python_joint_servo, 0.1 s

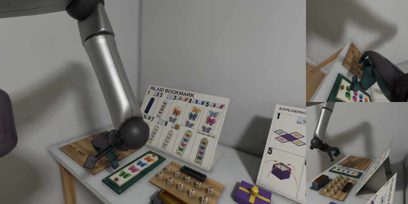R joints 1 80 -30 109 -64 -85 -11, 440 -30 82, 35 15 -92, 36 89 28, 29, tips 16 16 107, 16 78 107, 7 43 74, -10 41 66, -21 39 60. Torso joints 872. Base. Camera -6 -306 423, 93 25 -26, 27 -96 4
arm.servo_j([0.017, 1.395, -0.519, 1.909, -1.119, -1.479, -0.193])
arm.gripper.move(0.029)
arm.move_thumb(0.016, 0.016, 0.107)
arm.move_index(0.016, 0.078, 0.107)
arm.move_middle(0.007, 0.043, 0.074)
arm.move_ring(-0.010, 0.041, 0.066)
arm.move_little(-0.021, 0.039, 0.060)
torso.move(0.872)
base.move(0.000, 0.000, 0.000)

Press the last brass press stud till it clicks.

arm.servo_j([-0.025, 1.339, -0.502, 2.093, -0.943, -1.520, -0.468])
arm.move_middle(0.007, 0.043, 0.073)
arm.move_little(-0.022, 0.039, 0.060)
